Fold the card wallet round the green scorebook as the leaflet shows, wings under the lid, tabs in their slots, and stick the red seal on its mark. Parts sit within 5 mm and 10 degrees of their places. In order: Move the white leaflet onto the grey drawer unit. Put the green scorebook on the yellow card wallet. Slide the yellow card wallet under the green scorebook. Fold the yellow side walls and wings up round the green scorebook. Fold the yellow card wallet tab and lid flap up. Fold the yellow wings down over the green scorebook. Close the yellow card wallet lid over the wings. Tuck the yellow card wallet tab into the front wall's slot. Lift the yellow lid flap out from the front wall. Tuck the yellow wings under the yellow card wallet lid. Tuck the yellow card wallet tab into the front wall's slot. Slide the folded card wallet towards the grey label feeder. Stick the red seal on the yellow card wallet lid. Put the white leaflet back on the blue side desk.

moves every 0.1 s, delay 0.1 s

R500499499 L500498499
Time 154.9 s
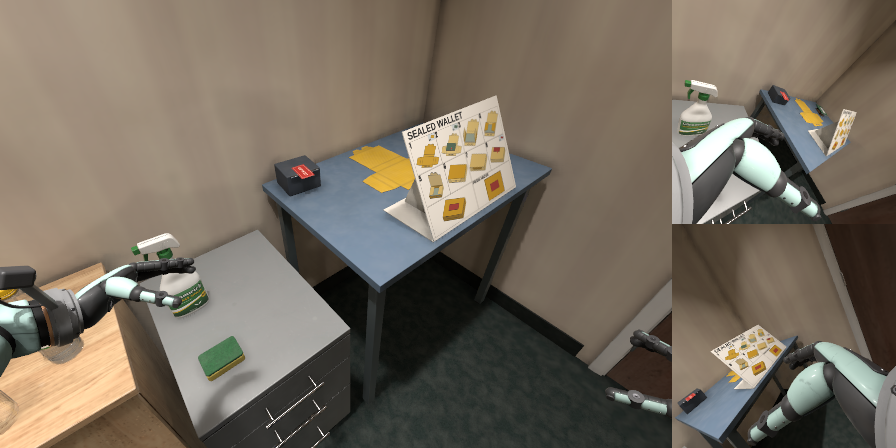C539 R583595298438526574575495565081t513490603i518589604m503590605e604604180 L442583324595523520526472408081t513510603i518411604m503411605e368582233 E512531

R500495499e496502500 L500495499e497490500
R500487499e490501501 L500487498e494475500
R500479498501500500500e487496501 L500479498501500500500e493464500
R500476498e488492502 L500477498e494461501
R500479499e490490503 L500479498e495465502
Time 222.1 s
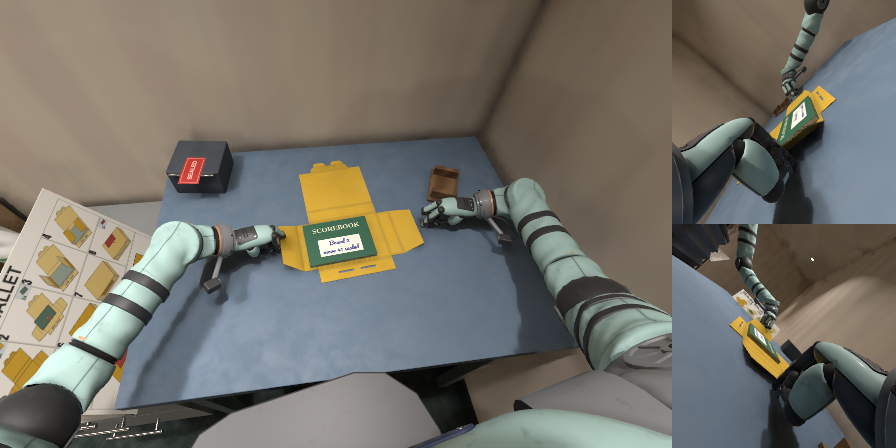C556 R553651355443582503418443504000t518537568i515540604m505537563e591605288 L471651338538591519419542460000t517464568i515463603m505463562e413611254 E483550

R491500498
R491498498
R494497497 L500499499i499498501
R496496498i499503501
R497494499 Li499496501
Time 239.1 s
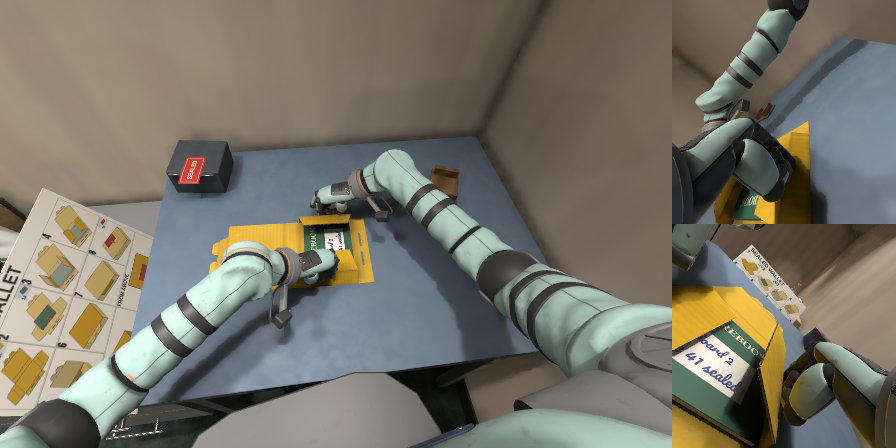C556 R494650360474597501404474504000t518537567i514541605m505537562e566607299 L499646320522596514419526448000t518463568i514459605m505463562e419614251 E483550

hold
L500499498i499498501
R500499503 L500496494i499496501
R500498508 L500493489i499497501
R503493512 L499494480
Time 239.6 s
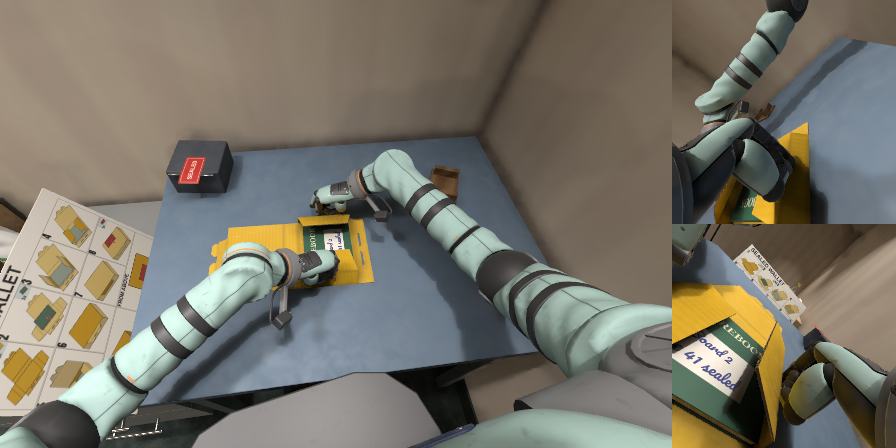C556 R494650361474597501404474504000t518538567i514541605m505537562e565606301 L499645319522596514419526448000t518463568i514457605m505463562e419615249 E483550

R508489513 L496495471
R511486514 L488491467i501504499
R511483515 L481487469
R511483515 L486490481500501500500
R510484514
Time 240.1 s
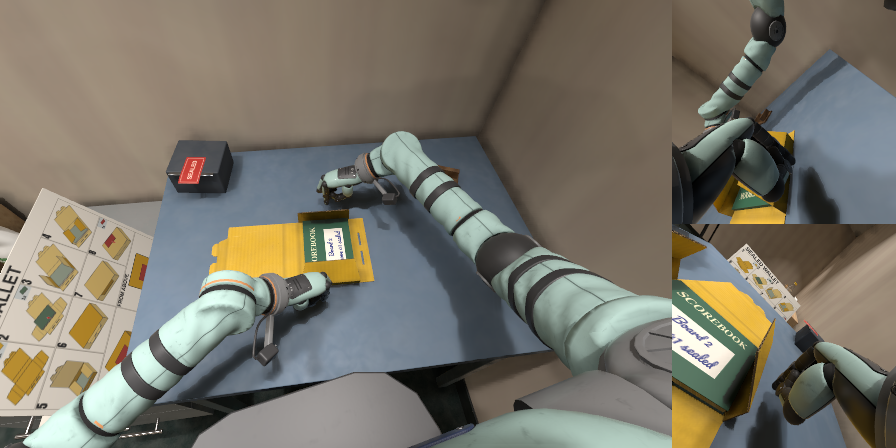C556 R499644369474596501404474504000t518538567i514541605m505537562e565601306 L493641304522596514419527448000t518463568i515459605m505463562e411617238 E483550

R507490508 L500499499
R503496502
hold
hold
hold
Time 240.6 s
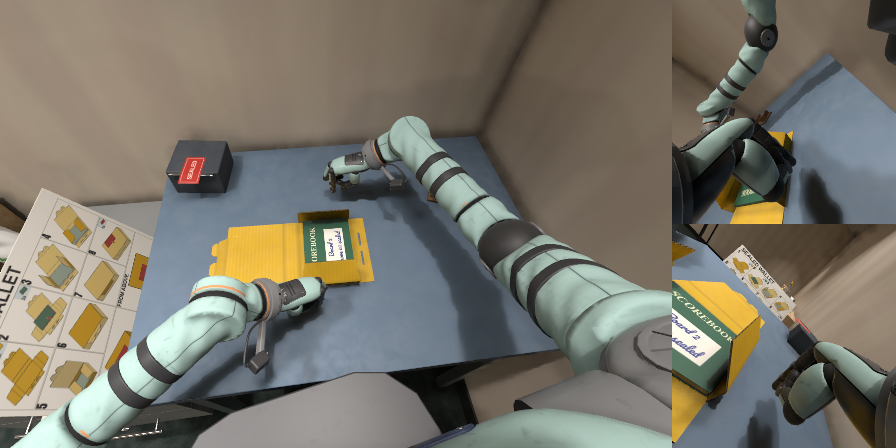C556 R501641372474597501404474504000t518538567i514541605m505537562e565599308 L493641304522596514419526448000t518463568i515459605m505463562e410616238 E483550

hold
R500499499 Lt500500502i499498501
Lt499501515i498486503
Lt498516532i498469503
Lt496536533i499460500
Lt496544520i500465496
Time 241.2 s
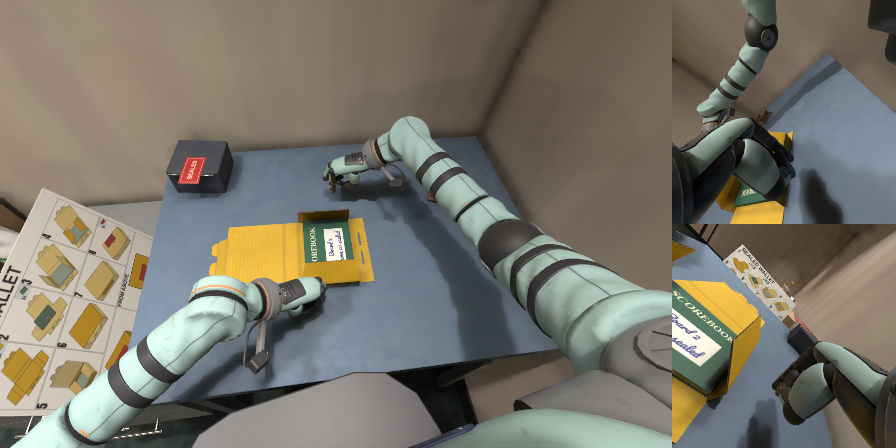C556 R501641372474597501404474504000t518538567i514541605m505537562e565599308 L493641304522596514419526448006t516470591i513439608m505463562e411616238 E483550

Lt498532506
Lt499516499
Lt500507499
hold
Rt500500501i500501500
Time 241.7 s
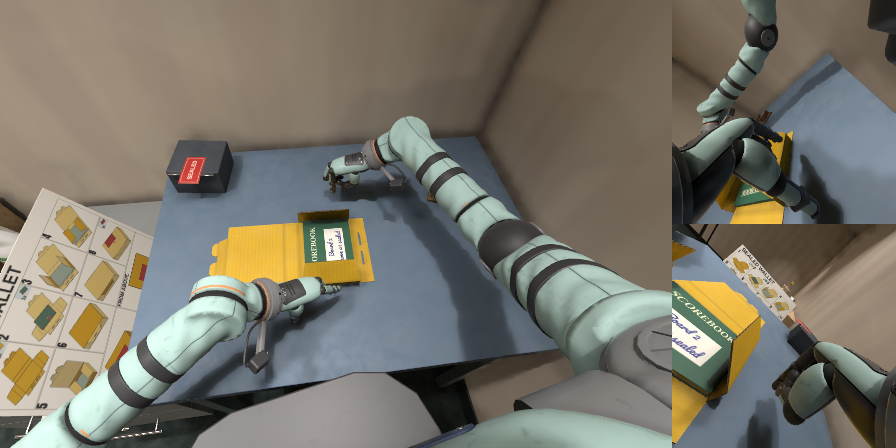C556 R501641372474597501404474504000t518538567i514541605m505537562e565599308 L493641304522596514419526448059t513510603i513413604m505463562e411616238 E483550

Rt499499512i499511503
Rt497487530i498525504
Rt496465535i499540500
Rt496455523i500537496
Rt497464508i500524496
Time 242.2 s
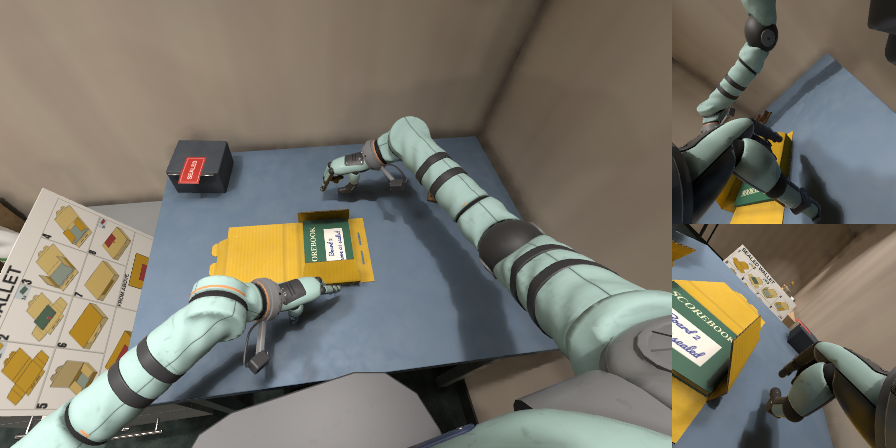C556 R501641372474597501404474504036t514509604i513578607m505537562e565599308 L493641304522596514419526448060t513511603i513413604m505463562e411616238 E483550

Rt499482499
Rt500493498
hold
hold
R505498499500500499500t500501501i500498501 L495497499500501501500t500497501i500501500
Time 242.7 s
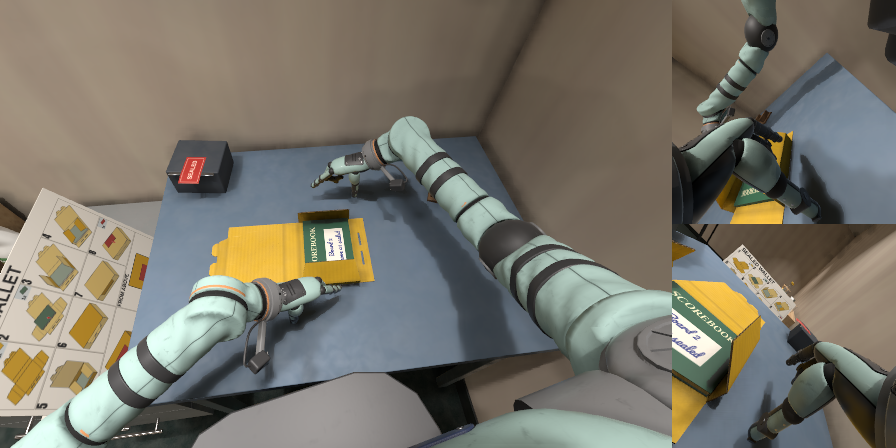C556 R501641372474597501404474504060t513490603i513589604m505537562e565599308 L493641304522596514419526448060t513511603i513413604m505463562e411616238 E483550

R511498499t500505501i500496501 L489496499500503501500t500495501i500503501
R515498499500501499500i500496501 L484496500500504500500t500493502i500503501
R519499499t500502501i500496501 L480496501500504500500t500486502i500509502m500500498
R521498498t500503501i500497500 L479495501500504500500t500497500i500502500m500501500e482489502
R521498497t500503500i500495497 L479496501500504501500t500493501i500506501m500500499e484489502
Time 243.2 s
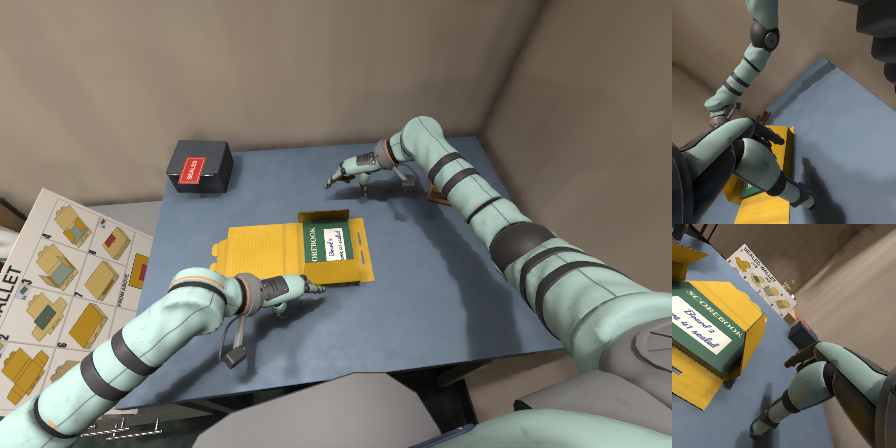C556 R510641372475597502403475505053t513494604i513583605m505537562e571599306 L484639304522597513415526454044t513499606i513421607m505463561e402611239 E483550

R520500496500501499500t500504500 L480497501499504501500t500504499i500496499m500500501e484488503
R519501495t500503499i500496494 L480499502499504500500t500500496i500500496e485488503
R519502493 L480500503500504500500t500500495e486489502
R518502491t500502496i500496494 L480500504500504500500t500497493i500503494e488489502
R518502489500501499500t500504494i500497496 L480501504500504501500t500497494i500503494
